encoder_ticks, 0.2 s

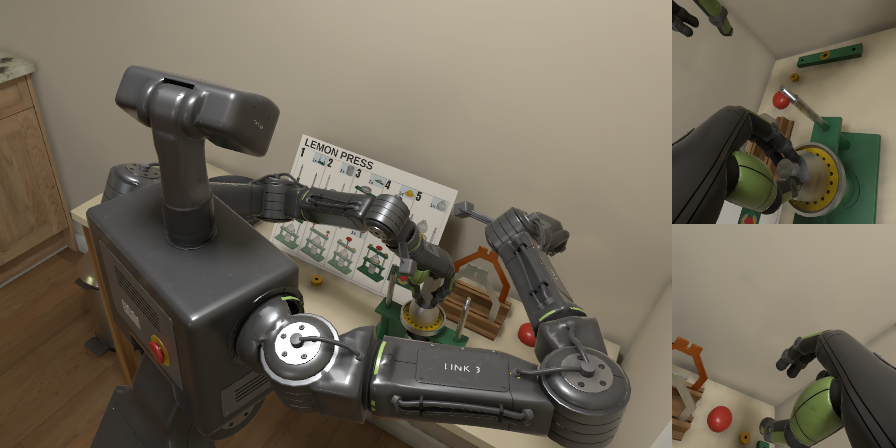R joints 106 58 -102 111 49 -55 63, 582 -242 300, 34 -1 -94, 94 9 34, 54, tips 15 13 124, 24 81 125, 6 81 125, -10 40 66, -21 39 59. L joints 65 2 -68 99 37 -89 45, 445 -129 187, 1 2 -100, -82 58 0, 14, tips 15 -31 124, 24 -60 125, 6 -62 124, -10 -43 56, -22 -42 51. Torso joints 468. Base. Camera -259 -548 977, 56 55 -62, 73 -68 7
3259,2708,883,3305,2603,1417,2763,54,15,13,124,24,81,125,6,81,125,-10,40,66,-21,39,59,2783,2074,1276,3176,2472,1038,2565,14,15,-31,124,24,-60,125,6,-62,124,-10,-43,56,-22,-42,51,468,0,0,2048

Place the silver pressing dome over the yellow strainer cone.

3232,2706,881,3303,2559,1381,2834,45,15,20,124,24,77,125,6,77,125,-10,41,66,-21,40,59,2783,2074,1275,3175,2472,1038,2565,17,15,-29,124,24,-62,125,6,-64,124,-10,-42,56,-21,-42,51,468,0,0,2048
